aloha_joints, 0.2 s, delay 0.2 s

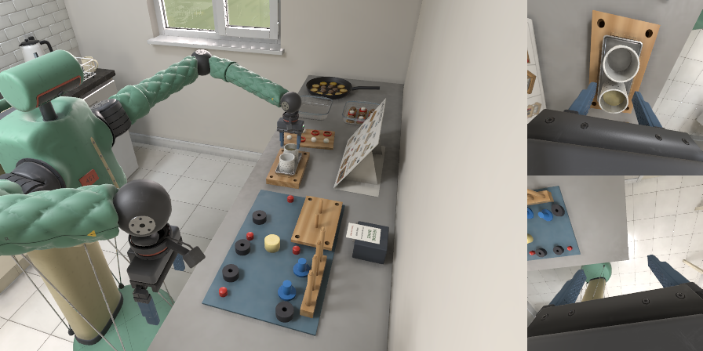R joints -14 124 24 106 123 -86 26, 653 -486 1313, 0 0 -100, 0 -100 0, 110. L joints 109 71 -115 101 -86 81 -70, 734 546 1004, 0 0 -100, -99 13 0, 64. Torso joints 688. Base. Camera 935 -865 1900, -18 78 -60, 98 21 -3
[1.899, 1.239, -2.015, 1.755, -1.495, 1.415, -1.213, 0.58, -0.252, 2.166, 0.413, 1.850, 2.149, -1.506, 0.460, 1.00, 0.688, 0.000, 0.000, 0.000]

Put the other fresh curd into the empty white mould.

[1.892, 1.134, -2.027, 1.842, -1.487, 1.374, -1.031, 0.60, -0.252, 2.164, 0.411, 1.852, 2.148, -1.505, 0.461, 1.00, 0.689, 0.000, 0.000, 0.000]
